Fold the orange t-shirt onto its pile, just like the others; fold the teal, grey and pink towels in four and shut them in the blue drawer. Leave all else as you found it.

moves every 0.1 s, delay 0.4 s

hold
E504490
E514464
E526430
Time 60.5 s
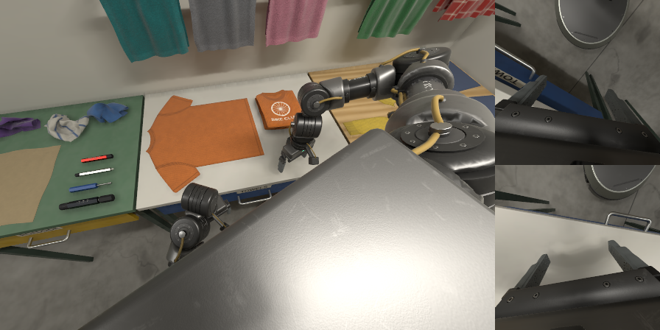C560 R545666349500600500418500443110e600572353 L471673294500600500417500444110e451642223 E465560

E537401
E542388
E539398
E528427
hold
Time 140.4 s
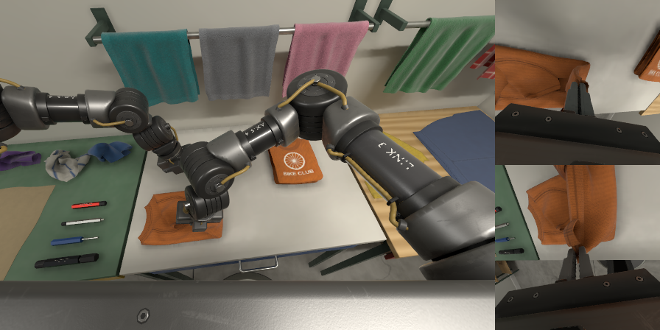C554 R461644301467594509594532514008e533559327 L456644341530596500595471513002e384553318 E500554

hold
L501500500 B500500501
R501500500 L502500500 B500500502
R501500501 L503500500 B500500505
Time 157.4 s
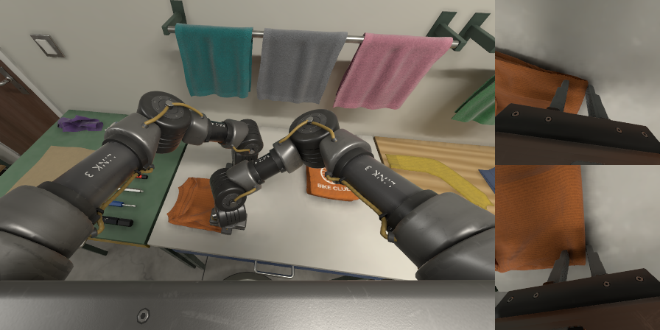C554 R482676309487598516598514489033e539579325 L490676347486599498598514488032e455571329 E500554

R499502501
R499503501500500499494 L498502500499500499494
R498503501
R498503501500500500493 L498503501500500500494
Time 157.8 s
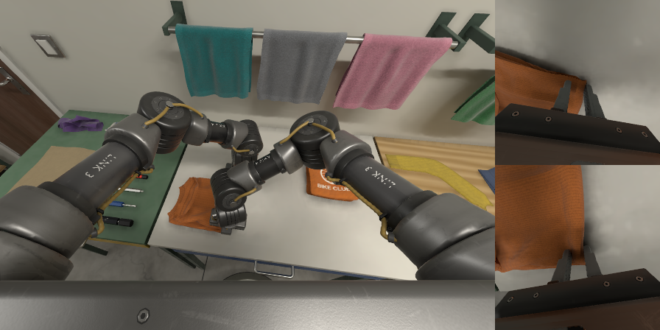C554 R482676310487598516598515489024e539580325 L490677347485599498598514488025e455572329 E500554

L498503501500500500500
R499504501500500499496 L497503501500500500496
L497503501
R498504501499500499495 L497503501
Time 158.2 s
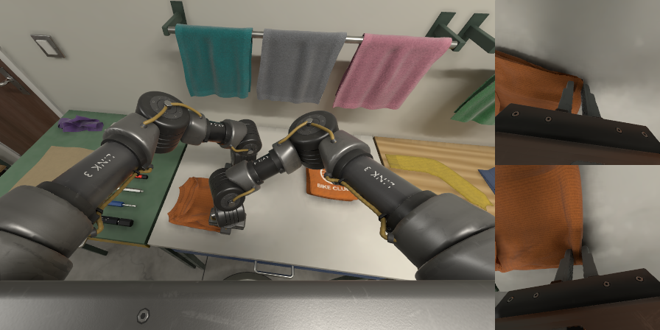C554 R481676310488598516598514489017e538580325 L489677347486599498598514488016e454572329 E500554

R498504501499500500495 L497503501
L497503501
R498504501
hold
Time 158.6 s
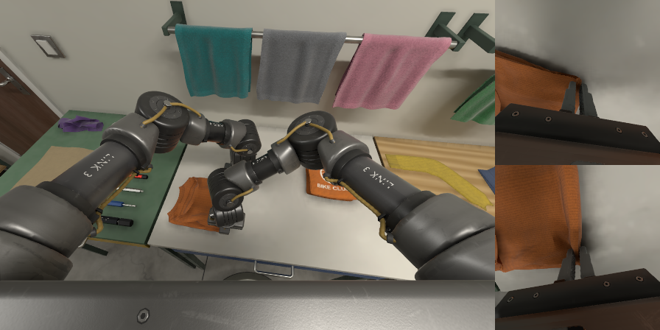C554 R480676310488598516598514489010e537580325 L488677348485599498598514488009e454572330 E500554

hold
hold
hold
hold
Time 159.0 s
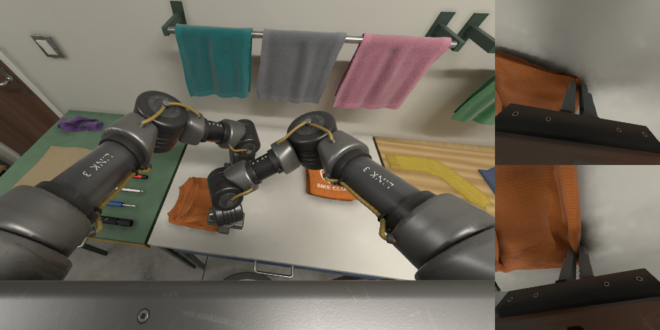C554 R480676310487598515598514489007e537580325 L488677348485599498598514488008e453571330 E500554

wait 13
R495485501500500497500 L494484501499500497500
R491467501500500495500 L489465501499500495500
R488454501499500494500 L486452503500500493500
R489453499499500494500e478461500 L488452500499500493500
R491454500499500495500e478453499 L491453500499500495500e471465504
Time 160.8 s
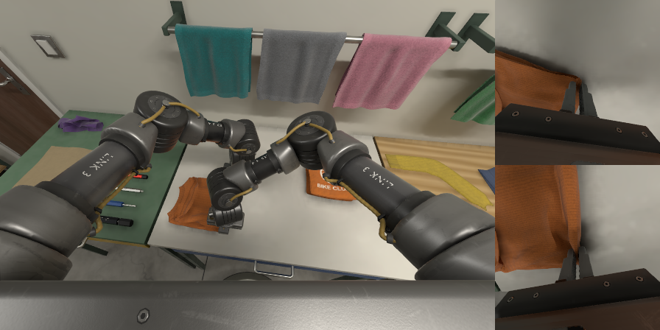C554 R480676310488598515598514489007e537580324 L488677348485599498598514488008e453571330 E500554

R493455501500500496500e482453498 L494454501499500497500e478465502
R494457503e487455498 L495456503e484467501
R493458503500500498500e488454495 L495458504499499498500e484469499
R493459504e491456494 L494460504
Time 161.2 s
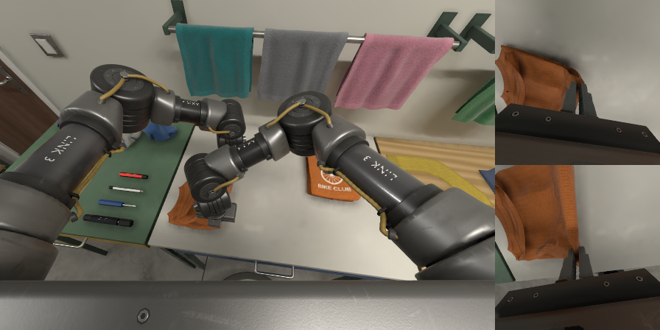C554 R477661310495599514599507489007e531568324 L484661348493600497599507488007e441560332 E500554

R494460504499500498500e495457494 L494460504500500498500
R496461504499500498500e497459493 L494461504
R499460505500499498500e499460493 L494460505500499498500e488468494
R504459506500494497500e504460492 L494459507499494497500e487466493
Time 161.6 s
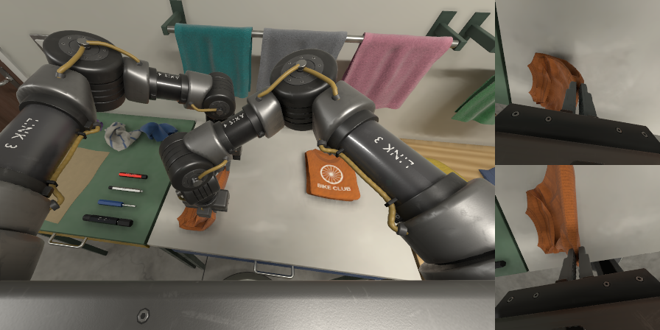C554 R474644311498599515599503489007e524549323 L481643349496600496599503488007e432546333 E500554

R510457508500488496500e508453490 L493457509500488496500e483468491
R515456511500484495500e514452490 L492456511500484495500
R520457513500483495500 L491457512500483495500
R522464514500484495500 L492463512500482495500
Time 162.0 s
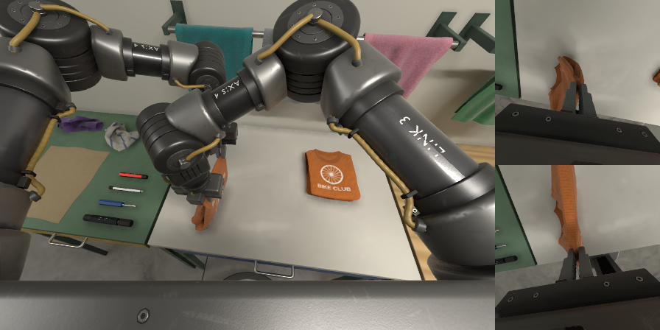C554 R472626313501599514599500490007e523533321 L478626351500600497599500490007e427535331 E500554

R522472515500484495500 L495472512500483495500e487484492
R521482516501483495500 L497482511501483496500e489484492
R519488517503483496500 L496489510502483496500
R517493517503483496500 L497493508503483497500
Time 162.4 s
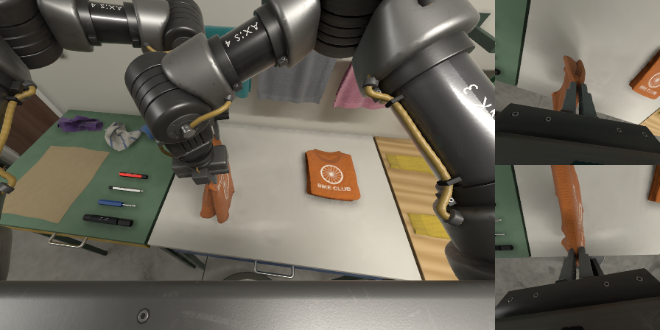C554 R478608318504599515599494511007e529515318 L475608355507600497599493511007e420524328 E500554

R516494518503483496500 L497494507503483496500
R517495519503483496500 L497495507503483496500
R518494520504483496500 L497495508503482496495
R517494520504484497500 L498495508503483497500
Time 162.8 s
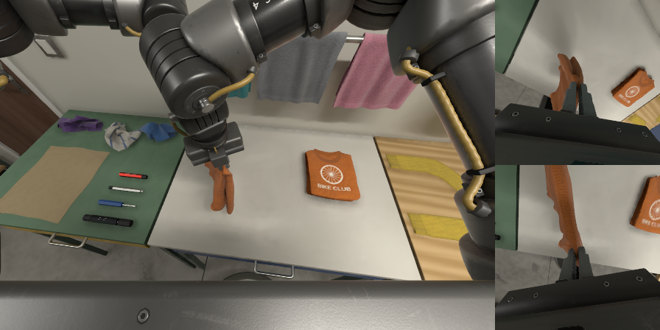C554 R485602323506598518595488530007e536507317 L474602359512599501594488531007e415518325 E500554

R517495521503484497500 L498495507503483497500
R516496521503483496500 L498496506503483496500
R516497521503483496500 L498497506503483496500
R514497521503483496500 L498497506503483496500
